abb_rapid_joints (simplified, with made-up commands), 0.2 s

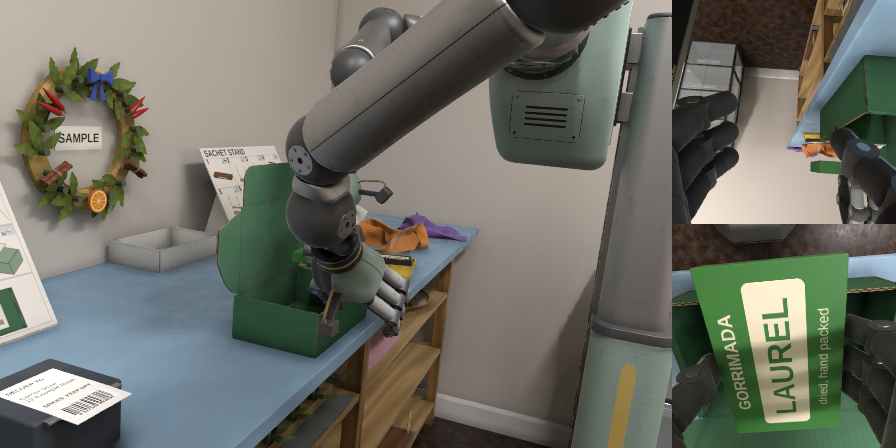R joints 97 -8 -109 101 -69 3 107, 369 107 146, 0 0 -100, -2 100 0, 80, tips 0 -52 145, 23 46 146, 0 46 146, -23 46 147. L joints 86 104 -125 126 -44 26 -74, 239 295 125, 0 -74 -67, 100 0 0, 65, tips 0 43 145, 23 -40 147, 0 -40 147, -23 -41 147. Torso joints 829. Base. Camera -25 1058 391, 38 -91 -18, -91 -40 8
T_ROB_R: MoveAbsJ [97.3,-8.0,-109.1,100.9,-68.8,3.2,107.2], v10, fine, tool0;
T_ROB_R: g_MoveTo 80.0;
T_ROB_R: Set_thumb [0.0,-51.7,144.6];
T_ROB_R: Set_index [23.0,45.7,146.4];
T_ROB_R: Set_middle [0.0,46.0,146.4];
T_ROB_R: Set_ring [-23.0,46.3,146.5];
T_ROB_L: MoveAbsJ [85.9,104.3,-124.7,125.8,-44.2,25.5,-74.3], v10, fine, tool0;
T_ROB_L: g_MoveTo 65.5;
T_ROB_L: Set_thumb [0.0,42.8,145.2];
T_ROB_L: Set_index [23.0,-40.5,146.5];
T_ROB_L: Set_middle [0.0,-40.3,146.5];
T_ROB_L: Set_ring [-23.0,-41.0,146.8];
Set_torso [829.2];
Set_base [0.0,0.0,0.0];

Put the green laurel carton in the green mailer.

T_ROB_R: MoveAbsJ [97.3,-8.0,-109.1,100.9,-68.7,3.1,107.1], v10, fine, tool0;
T_ROB_R: g_MoveTo 65.1;
T_ROB_R: Set_thumb [0.0,-42.8,144.7];
T_ROB_R: Set_index [23.0,40.4,146.4];
T_ROB_R: Set_middle [0.0,41.0,146.4];
T_ROB_R: Set_ring [-23.0,41.2,146.5];
T_ROB_L: MoveAbsJ [85.9,104.3,-124.7,125.6,-44.2,25.7,-74.5], v10, fine, tool0;
T_ROB_L: g_MoveTo 65.2;
T_ROB_L: Set_thumb [0.0,42.4,145.2];
T_ROB_L: Set_middle [0.0,-40.4,146.5];
T_ROB_L: Set_ring [-23.0,-40.7,146.8];
Set_base [-0.1,0.0,0.0];
